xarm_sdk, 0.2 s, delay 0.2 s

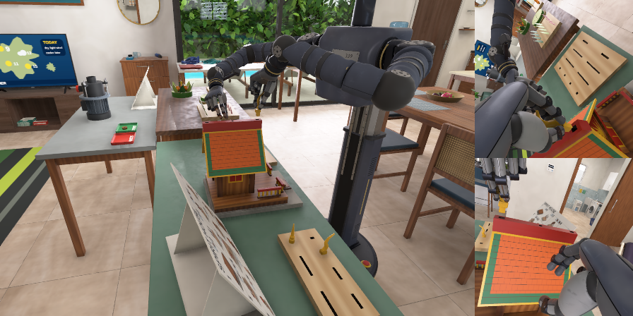R 506 -218 289, -3 50 -87, 67 65 35, 38, tips 15 20 124, 24 73 126, 6 73 125, -10 40 66, -22 39 60. L 461 -43 368, 24 -8 -97, 33 94 0, 1, tips 15 -38 124, 24 -52 125, 5 -56 125, -10 -43 56, -22 -42 51. Base. Camera 1028 725 632, -47 -76 -44, -85 52 1
right.set_servo_cartesian([506.0, -218.0, 288.8, 157.9, -20.6, 142.3])
right.set_gripper_position(339)
right.move_thumb(14.7, 19.9, 124.1)
right.move_index(23.6, 73.4, 125.6)
right.move_middle(6.2, 73.0, 124.8)
right.move_ring(-10.1, 40.5, 66.3)
right.move_little(-21.7, 38.8, 59.7)
left.set_servo_cartesian([460.7, -43.1, 367.6, 180.0, 14.9, 160.6])
left.set_gripper_position(11)
left.move_thumb(15.3, -37.8, 123.9)
left.move_index(24.1, -51.5, 125.1)
left.move_middle(5.2, -56.3, 125.4)
left.move_ring(-10.0, -42.7, 56.1)
left.move_little(-22.0, -42.2, 50.9)
base.move(0.0, 0.0, 0.0)

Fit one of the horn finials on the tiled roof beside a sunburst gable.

right.set_servo_cartesian([505.9, -218.2, 288.7, 157.9, -20.7, 142.3])
right.set_gripper_position(337)
right.move_thumb(14.2, 19.3, 124.0)
right.move_index(23.6, 72.7, 125.7)
right.move_ring(-10.2, 40.8, 65.8)
right.move_little(-21.4, 38.7, 59.8)
left.set_servo_cartesian([460.5, -42.3, 365.3, 180.8, 15.8, 158.2])
left.set_gripper_position(0)
left.move_thumb(15.4, -49.8, 119.9)
left.move_index(22.2, -46.2, 122.7)
left.move_middle(5.2, -47.5, 121.4)
left.move_ring(-10.2, -42.3, 56.0)
left.move_little(-21.7, -42.2, 50.8)
base.move(-0.1, 0.0, 0.0)
